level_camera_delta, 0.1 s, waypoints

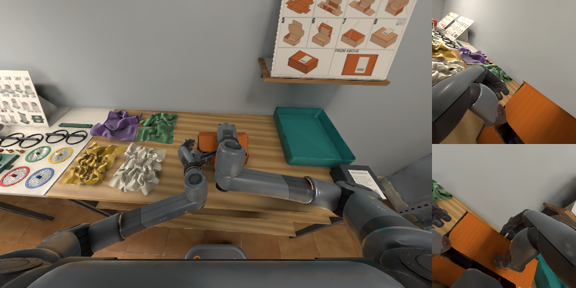R 27 441 392, 2 91 42, 3 -42 91, 41, tips 15 19 123, 26 76 125, 6 76 125, -15 75 121. L -88 493 405, 33 43 84, 90 14 -42, 30, tips 17 -22 124, 25 -69 124, 6 -68 125, -14 -68 121. Base. Head 0 50. Camera 1397, 0 77 64, 100 0 0

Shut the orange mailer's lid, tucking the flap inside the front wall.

R499505500500500500497t502502500i500498500m500498500r500498500 L497484482496507501502t504502500i500500500m500501500r500500500 B500500500 E503500
